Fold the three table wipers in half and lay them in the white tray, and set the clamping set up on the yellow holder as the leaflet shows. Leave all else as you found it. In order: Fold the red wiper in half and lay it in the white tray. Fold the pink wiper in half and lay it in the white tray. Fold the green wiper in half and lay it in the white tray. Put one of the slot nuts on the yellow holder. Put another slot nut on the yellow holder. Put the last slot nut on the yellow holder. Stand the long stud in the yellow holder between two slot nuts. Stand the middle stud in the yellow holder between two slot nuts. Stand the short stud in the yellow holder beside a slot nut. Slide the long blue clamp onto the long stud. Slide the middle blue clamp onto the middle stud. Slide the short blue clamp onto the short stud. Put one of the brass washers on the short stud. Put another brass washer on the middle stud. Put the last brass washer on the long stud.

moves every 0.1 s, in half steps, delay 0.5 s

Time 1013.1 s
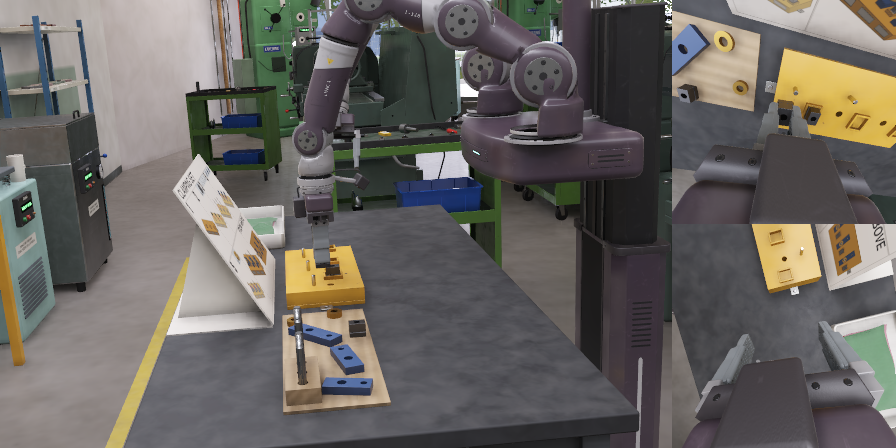C514 R490574707493588452400493501094e533473707 L483600606500600499490501600018e515481597

L507502575
L506506573
L506514557
L505522540
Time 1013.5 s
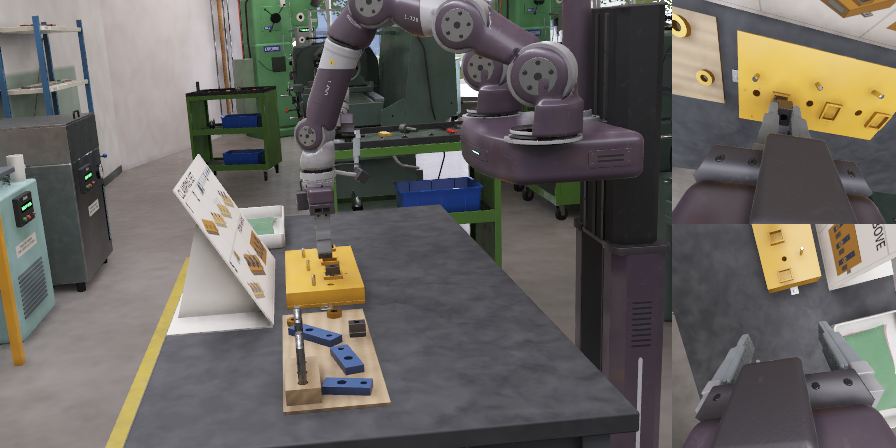C514 R490574707493588452400493501094e533473707 L484600622501600500492500600018e517484607

L502526519
L501524504
L502512499
L503502497
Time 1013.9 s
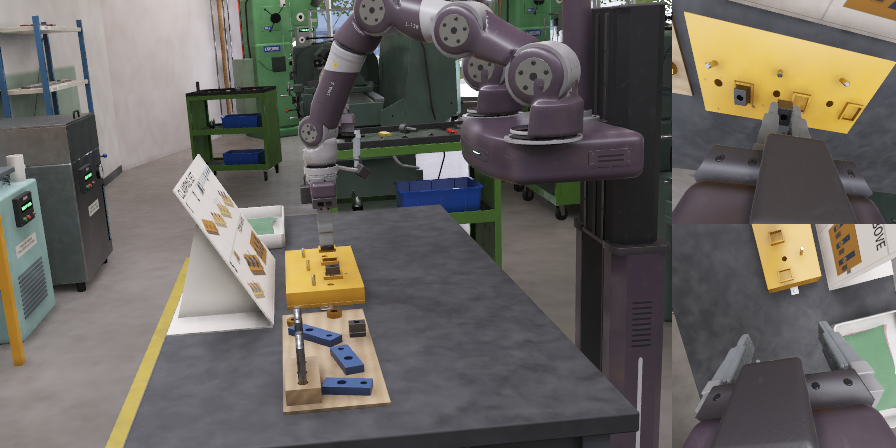C514 R490574707493588452400493501094e533473707 L485601639500600499493501600018e520488617

L503498497
L502498499500502500500
hold
hold
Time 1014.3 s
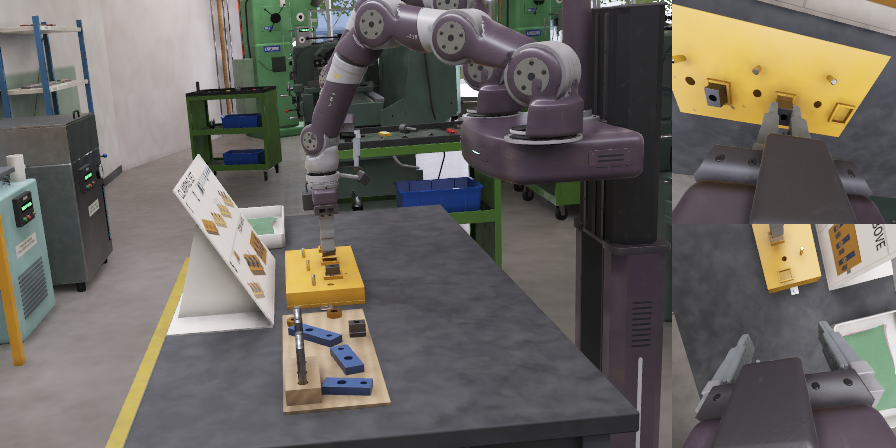C514 R490574707493588452400493501094e533473707 L485607644500600500493500600018e520493621

hold
hold
L503496497
L502496496
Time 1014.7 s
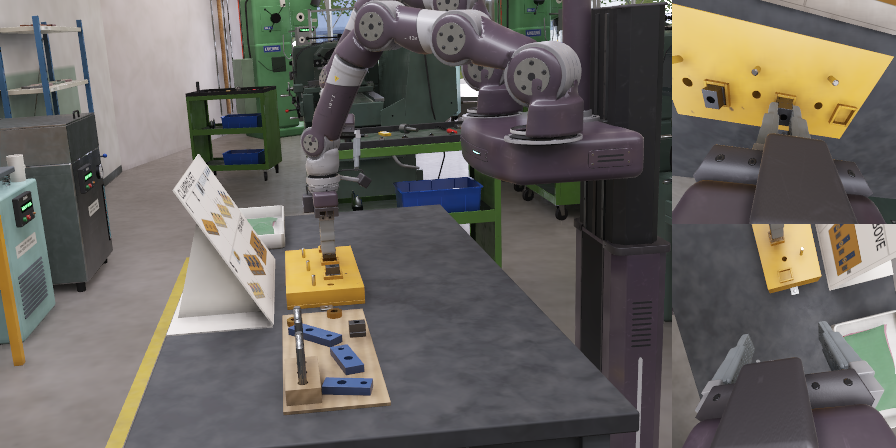C514 R490574707493587452400493501094e533473707 L485607644500600500493500600018e520494621

hold
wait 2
L504498499
hold
L504500499
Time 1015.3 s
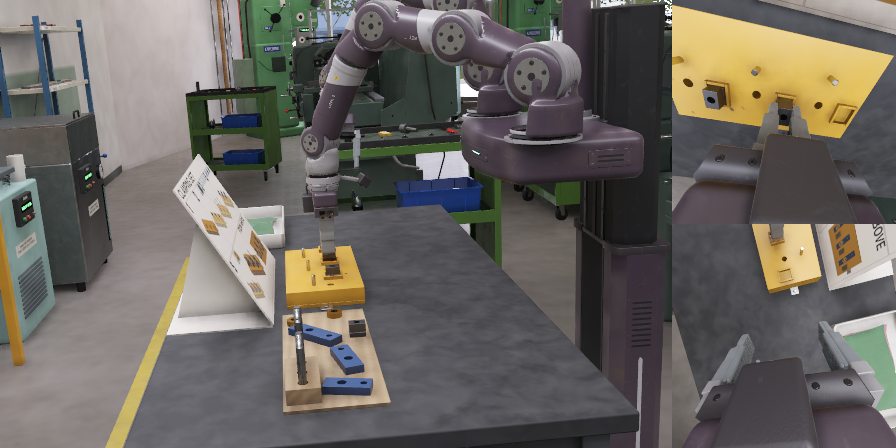C514 R490574707493587452400493501094e533473707 L485607644500600500494500600018e520494621

L503502497
L503504497
L503506497
L503506497
L503506497
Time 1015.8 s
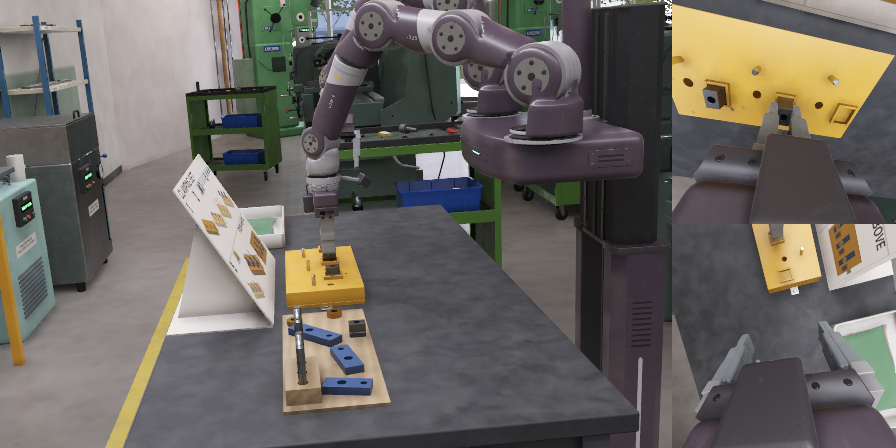C514 R490574707493587452400493501094e533473707 L486607644500600500494500600018e520494621

L502506499
L502506499
L502504499
L503504497
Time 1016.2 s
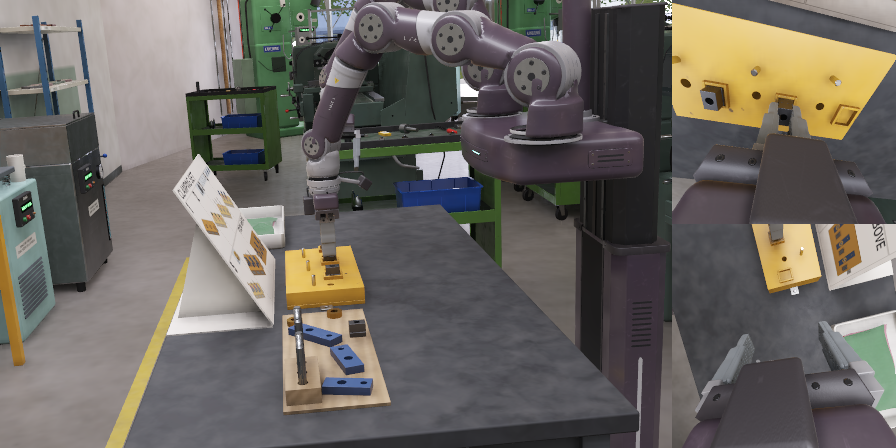C514 R490574707493587452400493501094e533473707 L486609644500600500494500600018e519495621

L503504497
L502498499
hold
L502498499
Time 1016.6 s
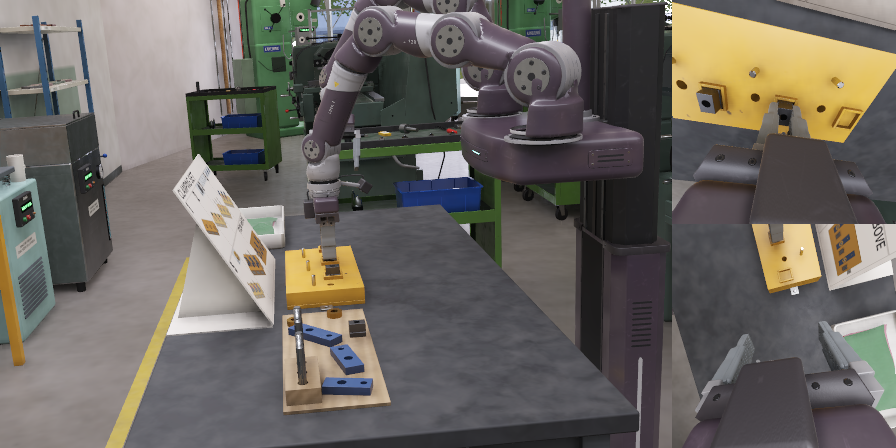C514 R490574707493587452400493501094e533473707 L486610644500600500494500600018e519496621

hold
hold
hold
L503498497500500500512
hold
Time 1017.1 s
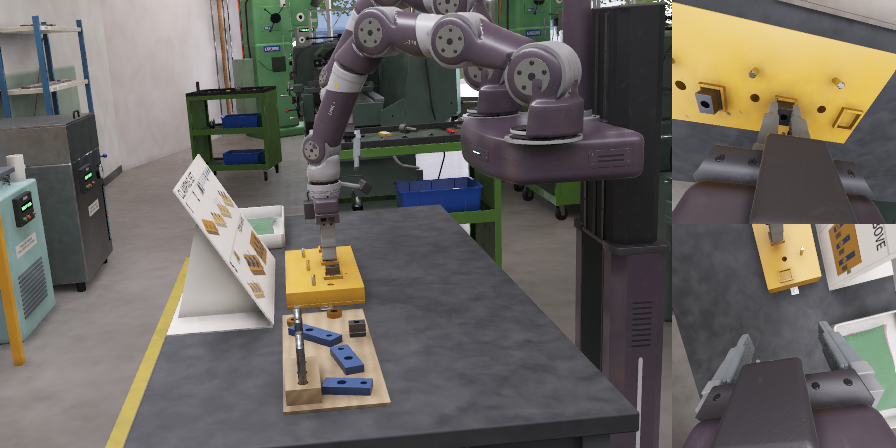C514 R490575707493587452400493501094e532473707 L486611644500600500494500600018e519497621

hold
hold
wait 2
L502486499
L502472496
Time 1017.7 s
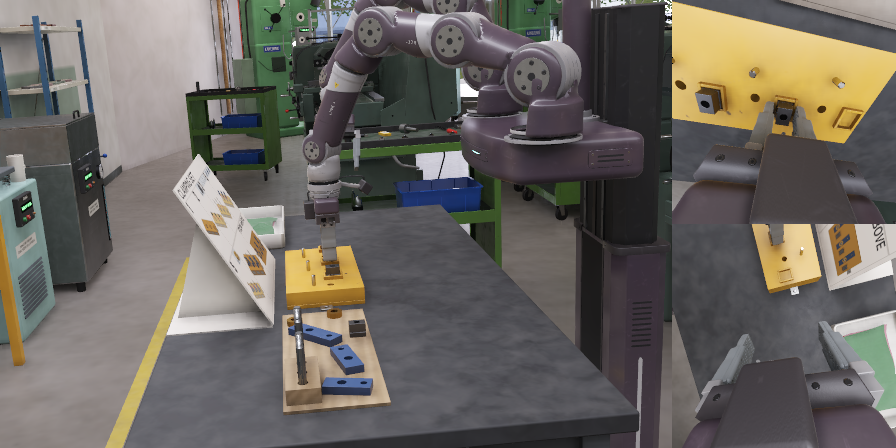C514 R490574707493587452400493501094e533473707 L486611644500600500494500600030e519496621

L504462483
L506460466
L508470441
L512484417
L514494408
L513496406
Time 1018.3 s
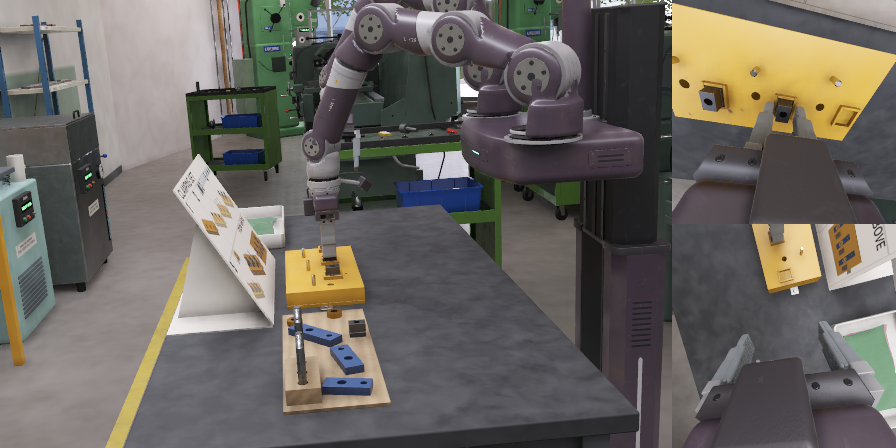C514 R490575707493587452400493501094e533473707 L486608644500600500494500600030e520494621

L514498408
L514500408500500500500
L516502406
L515502405
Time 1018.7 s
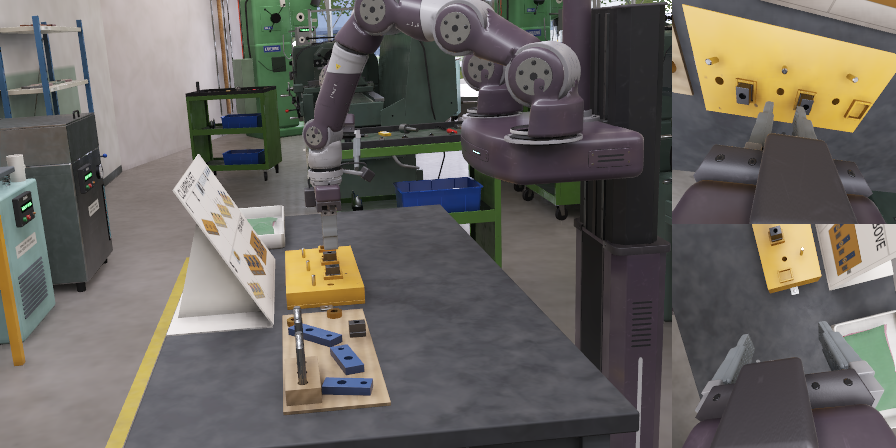C514 R490574707493587452400493501094e533473707 L487602633500600500494500600030e519486614

L513500406
L513500406
L513500406
L513500406
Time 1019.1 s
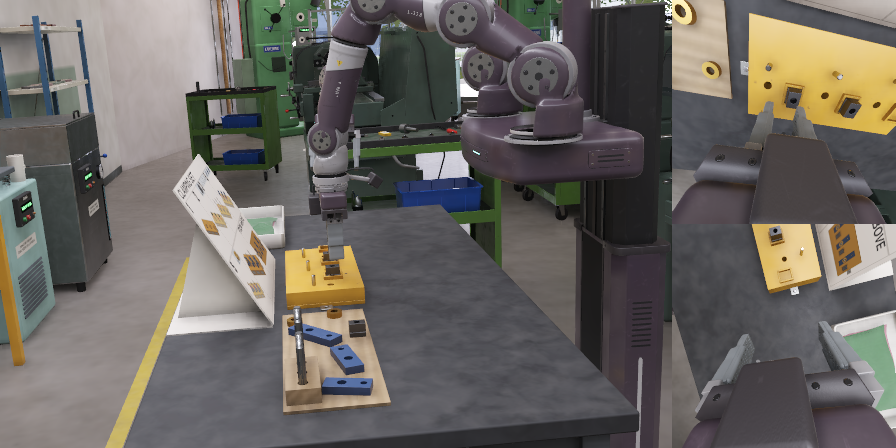C514 R490574707493587452400493501094e533473707 L490602613500600501494499600030e517481602

L514500408500502500500
L513502406
L513506406
L511510410497500500500
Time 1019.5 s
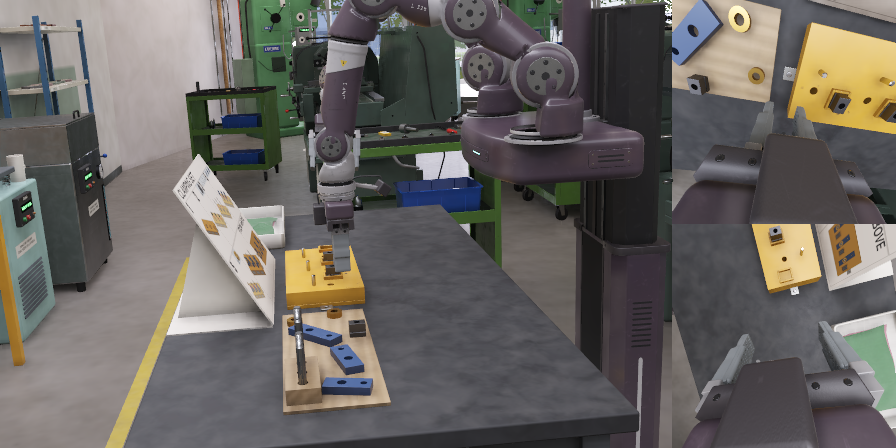C514 R490574707493587452400493501094e533473707 L493602594500600501494499600030e516479589

L511522429
L508532450
L504534473
L502528490
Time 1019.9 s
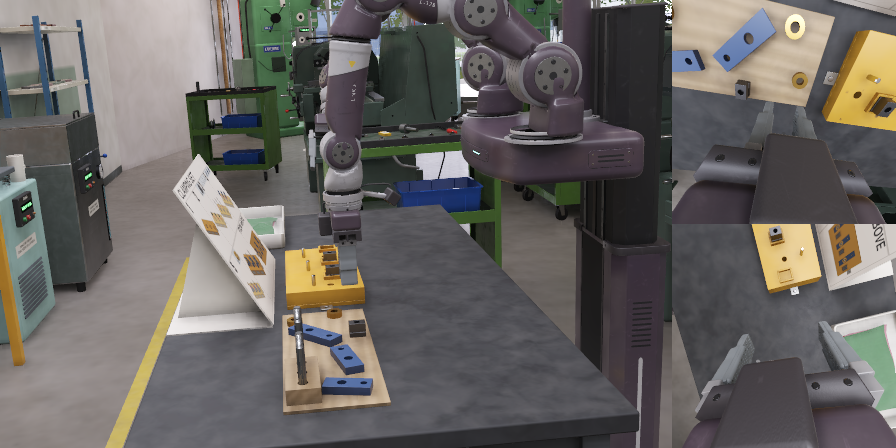C514 R490574707493587452400493501094e533473707 L495603574500600502495498600030e516479574

L502516499
hold
L503500500
hold
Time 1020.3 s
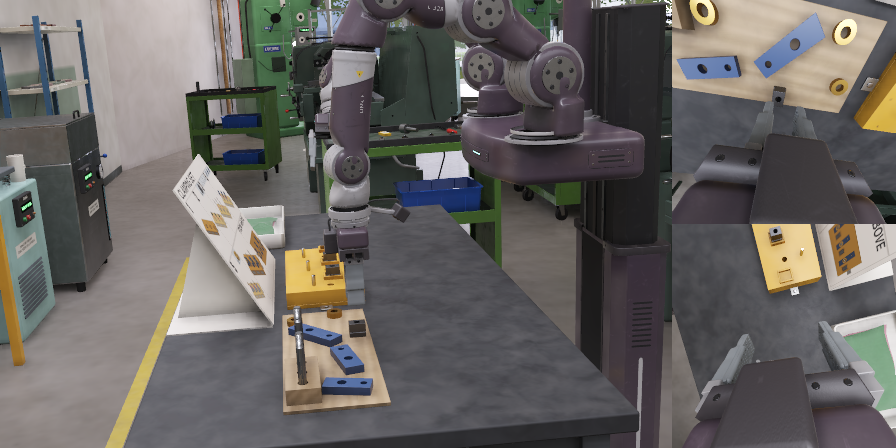C514 R490574707493588452400493501094e533473707 L497607559500600501495499600030e515483563

hold
hold
hold
hold
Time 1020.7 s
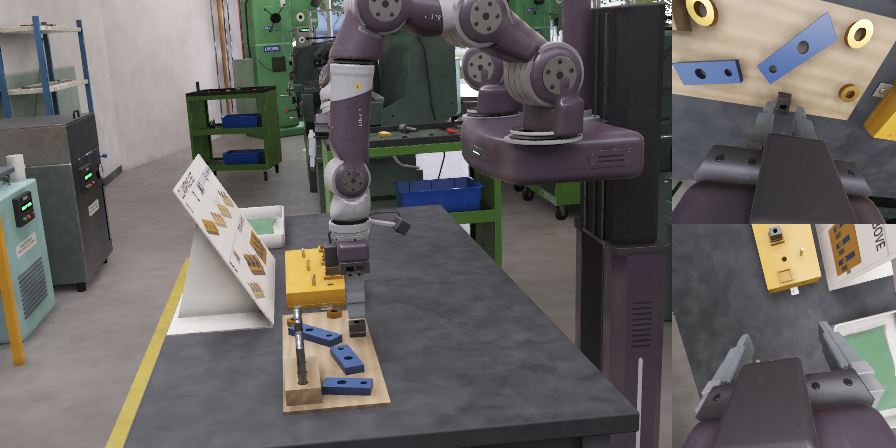C514 R490574707493588452400493501094e533473707 L497611558500600500495500600030e514486562

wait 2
L500504500
L500508500
L502514499
L500518497
L500520497
L502520499
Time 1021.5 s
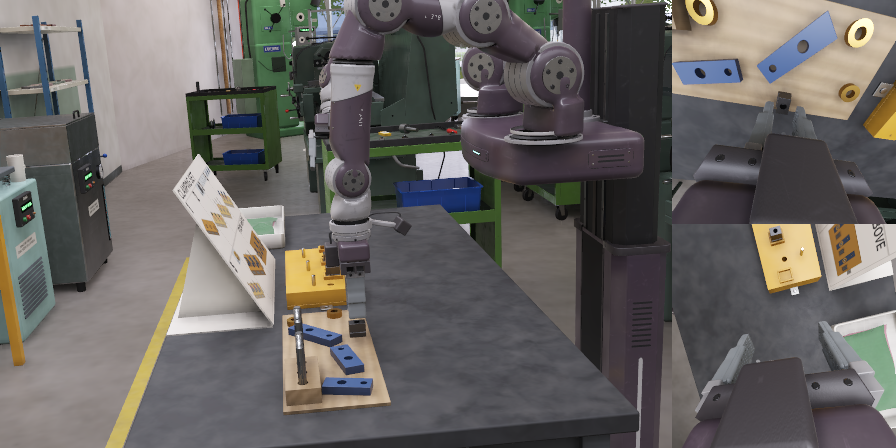C514 R490574707493588452400493501094e533473707 L497611558500600500495500600030e514486562

L503516500
L503510500
L502504499
hold
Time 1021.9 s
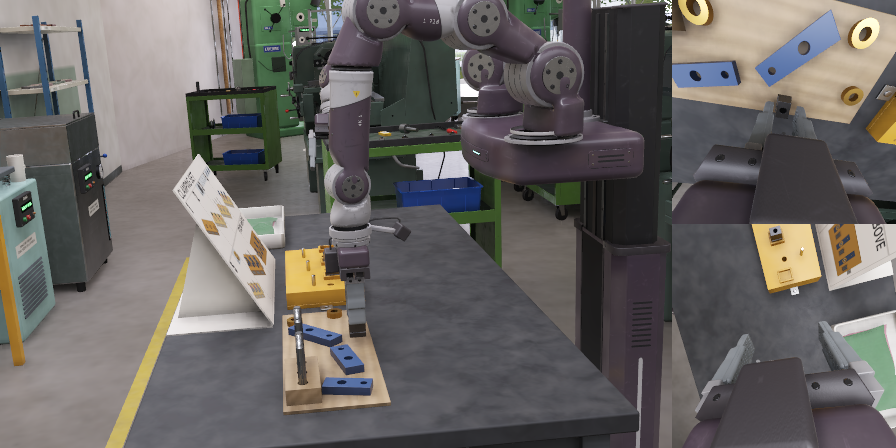C514 R490574707493588452400493501094e533473707 L497614558500600500495500600030e513489561

hold
L500498500500500500492
hold
hold
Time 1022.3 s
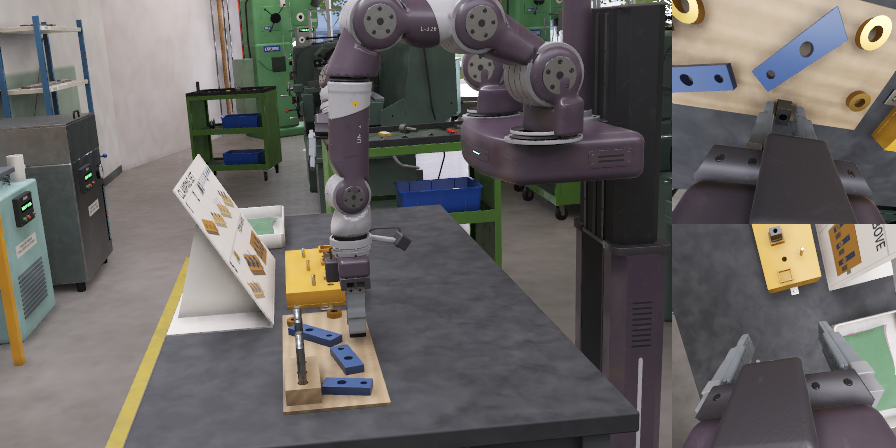C514 R490574707493588452400493501094e533473707 L497618558500600500495500600030e512493561

L503498500500500500492
hold
L502498499501500502492
L502498499
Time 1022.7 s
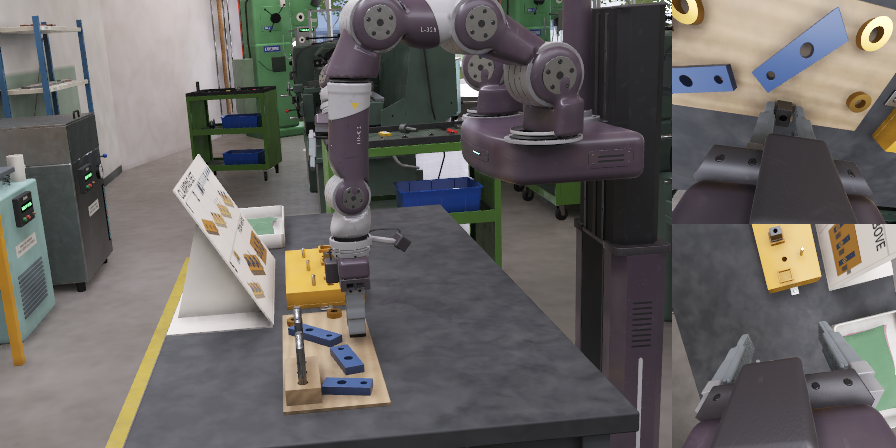C514 R490574707493588452400493501094e533473707 L497618558500600500495500600022e512493561

hold
hold
hold
L502486499
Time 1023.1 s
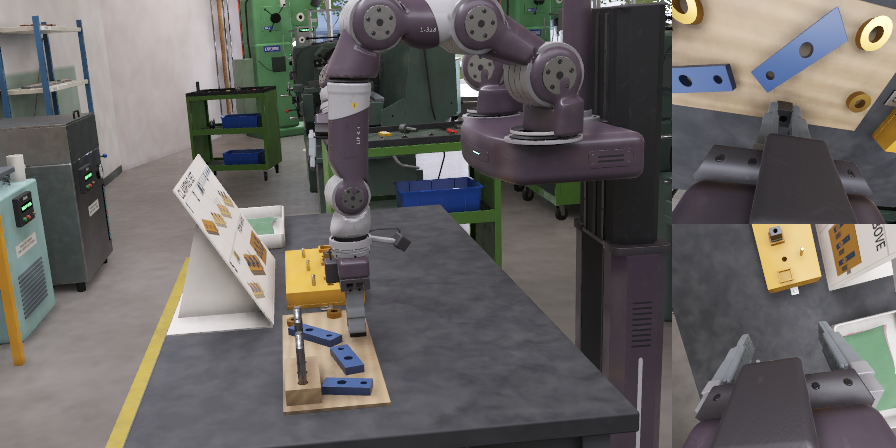C514 R490574707493588452400493501094e533473707 L497618558500600500495500600019e512493561

L502470499
L503454500
L504442505
L499436524
L495440548
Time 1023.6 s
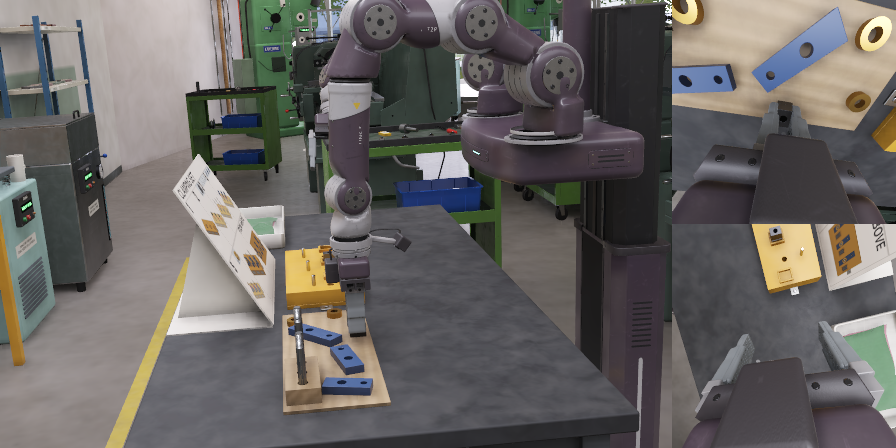C514 R490574707493588452400493501094e533473707 L497618558500600501495499600018e512493561

L495458572
L492478587
L491492593
L491498593500500500500
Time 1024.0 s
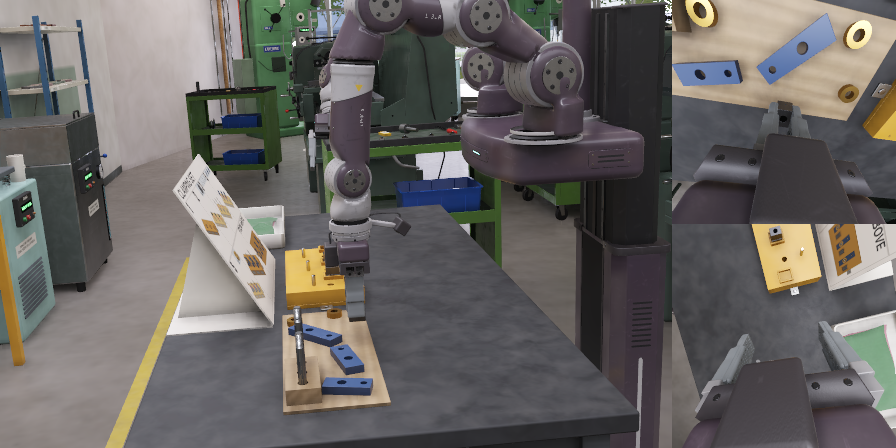C514 R490574707493588452400493501094e533473707 L497610559499600501495499600018e515485562

L491500593
L493500594
L493500594
L491500593
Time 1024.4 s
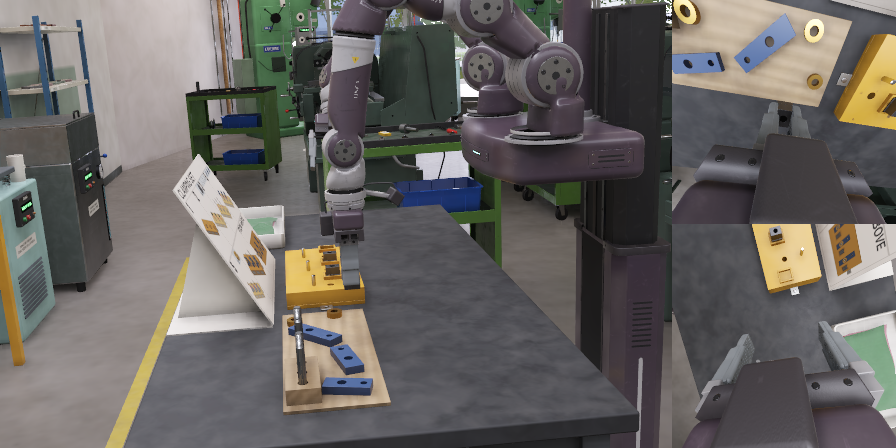C514 R490574707493588452400493501094e532473707 L495601572500600500495500600018e517477573

L493500592
L494500593
L493500594
L493500594
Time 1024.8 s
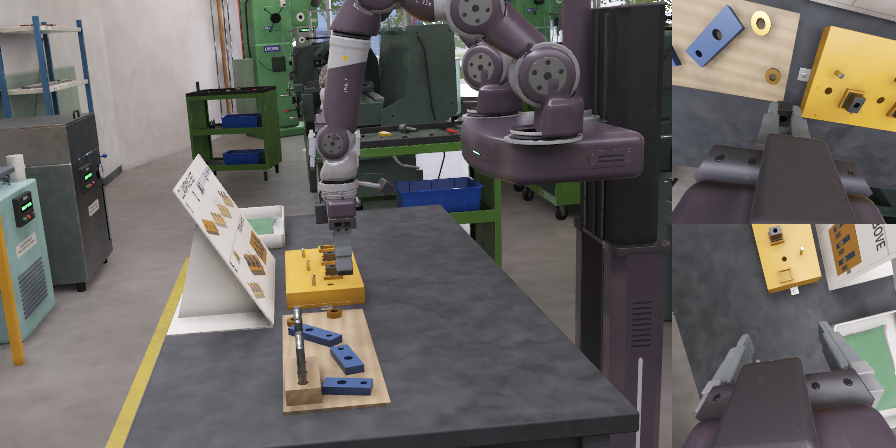C514 R490574707493588452400493501094e533473707 L493601592500600499495501600018e517478588

L491500593
L491500593
L491500593
L490498594
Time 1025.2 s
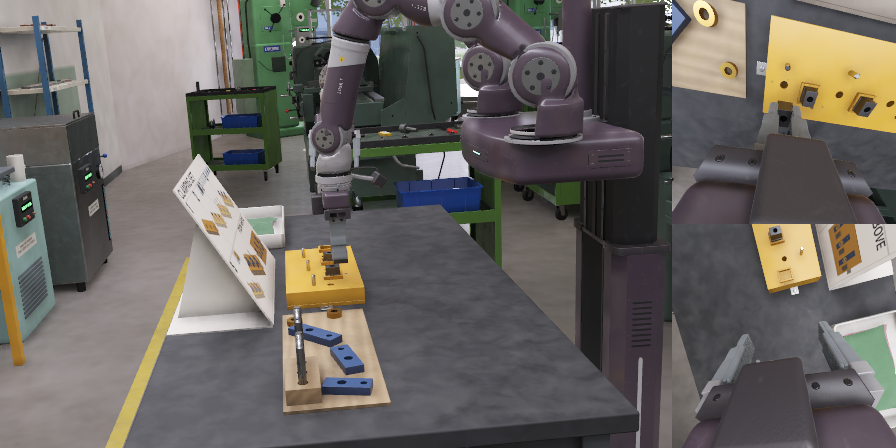C514 R490574707493588452400493501094e533473707 L491601612500600499495501600018e518480602

L493500594
L493500594501498502500
L491502593
L493506589
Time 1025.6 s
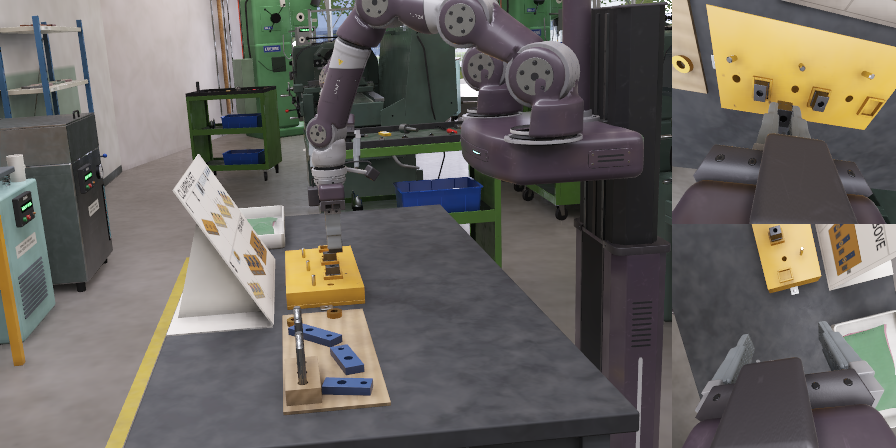C514 R490574707493588452400493501094e533473707 L489601632500600499494501600018e521484613

L494514575
L495524556
L499528530
L502528509
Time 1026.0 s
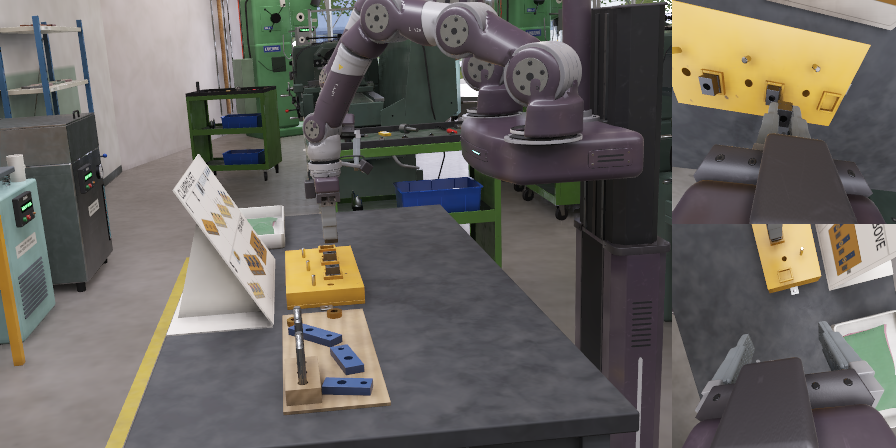C514 R490574707493588452400493501094e533473707 L486601652500600499494501600018e523491624

L502518499
hold
L502498499
hold
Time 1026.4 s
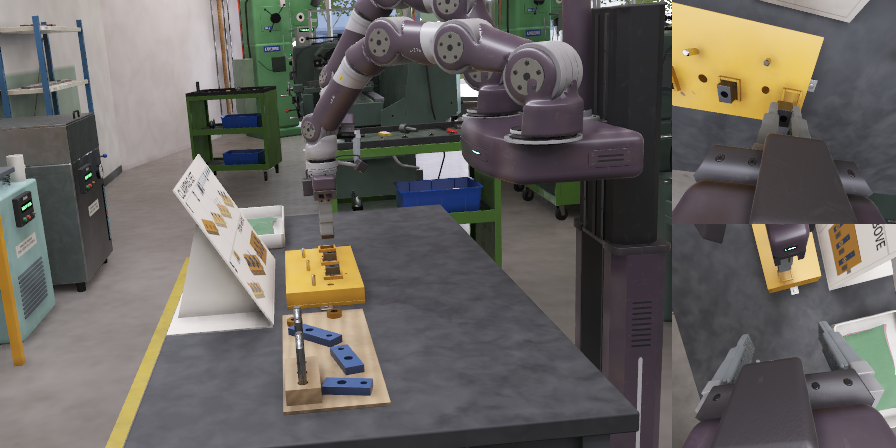C514 R490574707493588452400493501094e533473707 L485604668500600499494501600018e525503631

hold
hold
L500498497
L499498498
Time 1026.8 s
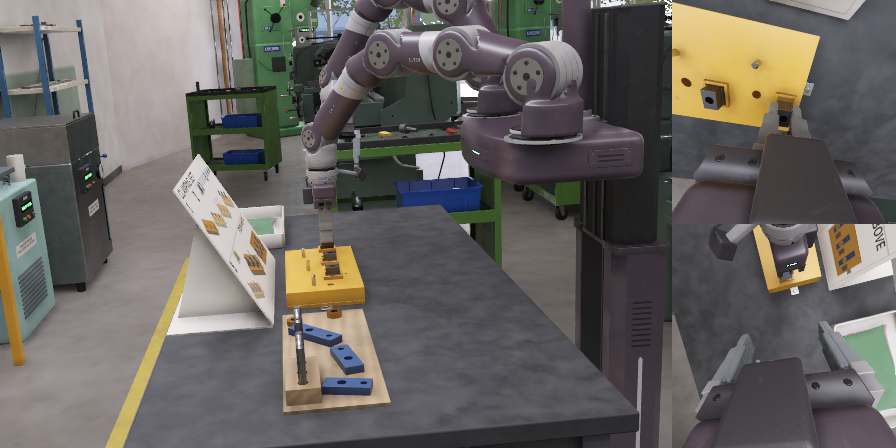C514 R490574707493588452400493501094e533473707 L484608669500600500494500600018e524507632

L499500498
L500502500
L502504499
L503506497
L503506497
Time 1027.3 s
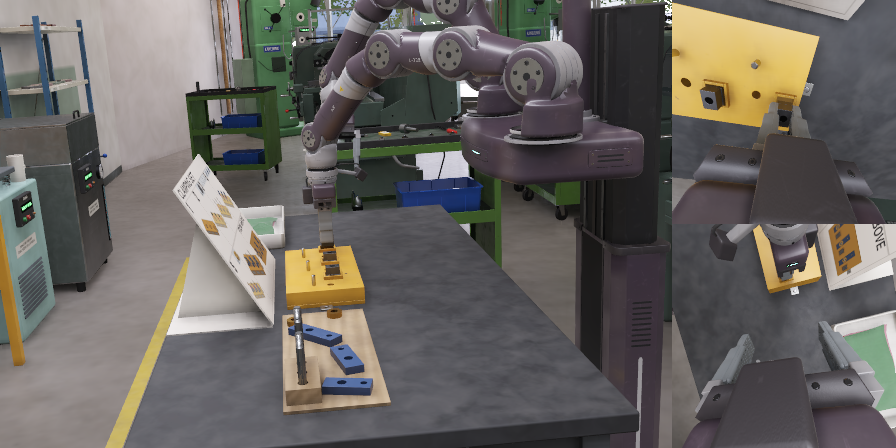C514 R490574707493587452400493501094e533473707 L484608669500600500494500600018e524507632

L502506499
L502504499
L502504499
L503504497
